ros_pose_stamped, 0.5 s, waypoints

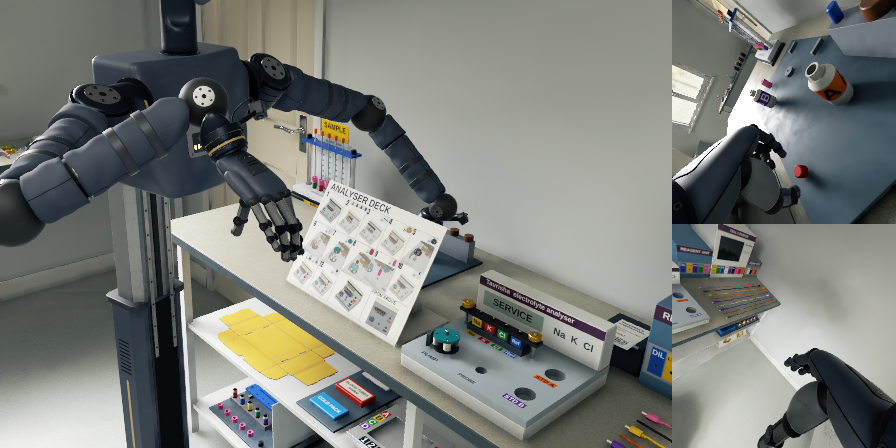R 487 -256 459, 0 0 -100, 100 0 0, 96, tips 15 -12 123, 21 106 124, 4 106 125, -13 107 122, -28 104 102. L 288 557 51, -12 -27 -96, 91 -42 1, 28, tips 15 -18 124, 15 -76 125, 6 -44 75, -10 -40 66, -21 -39 60. Base. Camera 1116 -1002 894, -52 76 -39, 82 57 3
right_pose: {position: {x: 0.4866, y: -0.2562, z: 0.4592}, orientation: {x: -0.708, y: -0.707, z: 0.000, w: 0.000}}
right_gripper: {position: 0.0960}
right_thumb: {thumb_x: 0.0150, thumb_y: -0.0121, thumb_z: 0.1230}
right_index: {index_x: 0.0211, index_y: 0.1057, index_z: 0.1242}
right_middle: {middle_x: 0.0040, middle_y: 0.1063, middle_z: 0.1253}
right_ring: {ring_x: -0.0125, ring_y: 0.1067, ring_z: 0.1216}
right_little: {little_x: -0.0281, little_y: 0.1044, little_z: 0.1022}
left_pose: {position: {x: 0.2877, y: 0.5571, z: 0.0514}, orientation: {x: 0.834, y: 0.531, z: -0.123, w: 0.082}}
left_gripper: {position: 0.0275}
left_thumb: {thumb_x: 0.0150, thumb_y: -0.0175, thumb_z: 0.1240}
left_index: {index_x: 0.0152, index_y: -0.0765, index_z: 0.1253}
left_middle: {middle_x: 0.0061, middle_y: -0.0436, middle_z: 0.0746}
left_ring: {ring_x: -0.0097, ring_y: -0.0401, ring_z: 0.0662}
left_little: {little_x: -0.0213, little_y: -0.0395, little_z: 0.0596}
base: {forward: 0.0000, left: 0.0000, turn_left: 0.000}

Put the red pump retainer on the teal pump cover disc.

right_pose: {position: {x: 0.4869, y: -0.2565, z: 0.4589}, orientation: {x: -0.707, y: -0.707, z: 0.000, w: 0.000}}
right_thumb: {thumb_x: 0.0149, thumb_y: -0.0120, thumb_z: 0.1231}
left_pose: {position: {x: 0.2863, y: 0.5570, z: 0.0403}, orientation: {x: 0.832, y: 0.535, z: -0.125, w: 0.078}}
left_gripper: {position: 0.0202}
left_thumb: {thumb_x: 0.0150, thumb_y: -0.0225, thumb_z: 0.1240}
left_index: {index_x: 0.0152, index_y: -0.0715, index_z: 0.1253}
left_middle: {middle_x: 0.0060, middle_y: -0.0436, middle_z: 0.0747}
left_ring: {ring_x: -0.0097, ring_y: -0.0402, ring_z: 0.0664}
left_little: {little_x: -0.0208, little_y: -0.0397, little_z: 0.0598}
